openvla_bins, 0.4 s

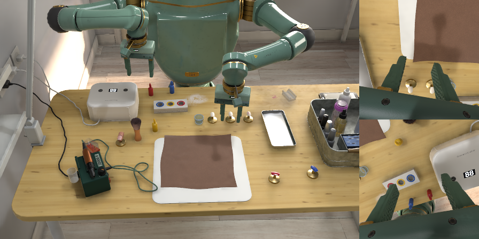R -140 -167 1387, 2 75 66, -99 -8 12, 70. L 173 -6 1324, 2 75 66, -98 -11 15, 42. Base. Camera 1753, -2 -76 -66

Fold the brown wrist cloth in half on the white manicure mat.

181 191 120 133 200 190 99 126 156 126 129 197 192 98 128 128 128
